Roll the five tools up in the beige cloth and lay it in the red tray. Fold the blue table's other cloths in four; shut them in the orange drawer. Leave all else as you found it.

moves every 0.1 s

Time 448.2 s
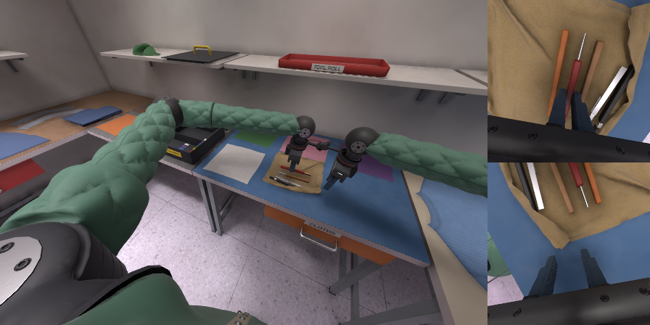C541 R584624360488599508556500583039e679563265 L556630388500600500458500409010e430561390

hold
hold
hold
hold
R498498500
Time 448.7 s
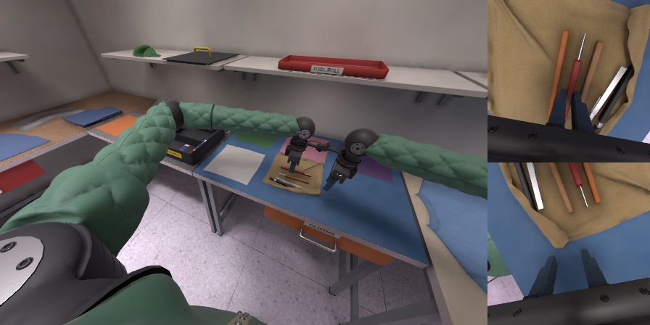C541 R584624360488599508556500583039e679563265 L556631388500600500458500409010e430562390

L498498500
hold
hold
hold
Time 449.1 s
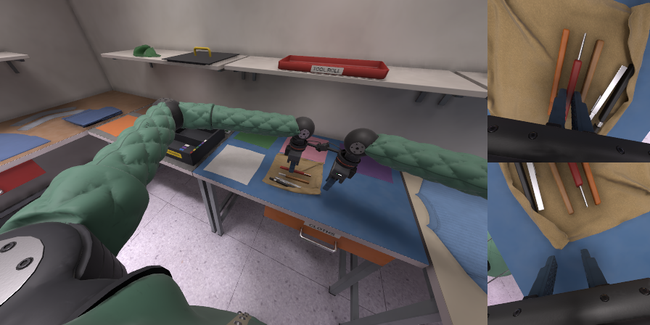C541 R584624360488599508556500583039e679563266 L556631388500600500458500409010e430562390

L499502498
L499506497
L499509498
L499509499
